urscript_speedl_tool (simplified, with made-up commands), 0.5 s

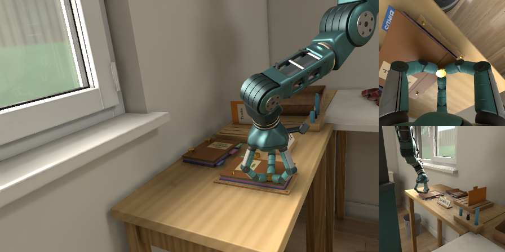R 154 354 645, 0 100 0, -36 0 -93, 17, tips 0 -18 135, 14 8 134, -14 8 133. Base. Camera 374, -4 28 96, 99 12 0

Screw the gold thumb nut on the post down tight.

speedl(in_tool([0.000, 0.000, 0.000, 0.00, 0.00, 2.08]), a=5)
rq_move(252)
set_thumb([0.000, -0.009, 0.006])
set_index([0.010, 0.006, 0.011])
set_middle([-0.009, 0.005, 0.009])
set_base([0.000, 0.000, 0.000])
